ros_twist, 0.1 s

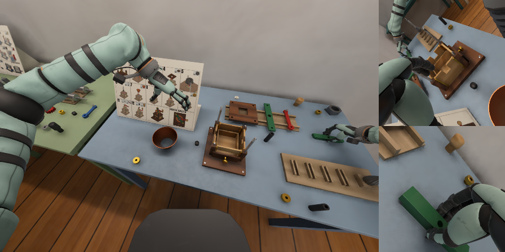R 469 -641 14, 1 -1 -100, 98 -17 1, 18, tips 13 29 105, 19 59 107, 3 59 107. L 492 71 202, 0 0 -100, 33 95 0, 81, tips 13 27 93, 17 -105 94, 3 -106 95. Base. Head 0 43. Camera 166 -1 514, 60 0 -80, 0 -100 0

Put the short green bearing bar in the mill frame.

right_twist: {linear: {x: 0.000, y: 0.000, z: 0.000}, angular: {x: 0.00, y: 0.00, z: 0.00}}
right_gripper: {position: 0.003}
right_thumb: {thumb_x: 0.000, thumb_y: 0.000, thumb_z: 0.000}
right_index: {index_x: 0.000, index_y: 0.000, index_z: 0.000}
right_middle: {middle_x: 0.000, middle_y: 0.000, middle_z: 0.000}
left_twist: {linear: {x: 0.000, y: 0.000, z: 0.000}, angular: {x: 0.00, y: 0.00, z: 0.00}}
left_gripper: {position: 0.081}
left_thumb: {thumb_x: 0.000, thumb_y: 0.000, thumb_z: 0.000}
left_index: {index_x: 0.000, index_y: 0.000, index_z: 0.000}
left_middle: {middle_x: 0.000, middle_y: 0.000, middle_z: 0.000}
cmd_vel: {linear: {x: 0.000, y: 0.000}, angular: {z: 0.00}}
head: {pan: 0.00, tilt: 0.00}
